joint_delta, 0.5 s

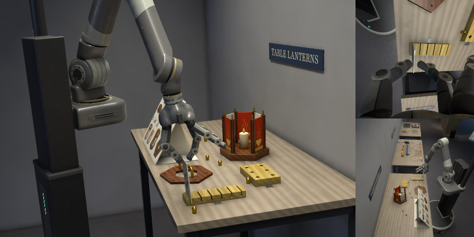R joints 62 21 -12 130 16 31 -84, 210 -392 165, 12 -4 -99, 94 -31 13, 13, tips 0 -19 176, 30 125 157, 0 17 178, -30 125 157. Torso joints 851. Base. Camera -483 -1592 614, 48 85 -23, 86 -50 -6

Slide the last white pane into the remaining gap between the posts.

R513520514502524475487500t500500500i500500500m500500500r500499500 B500500500
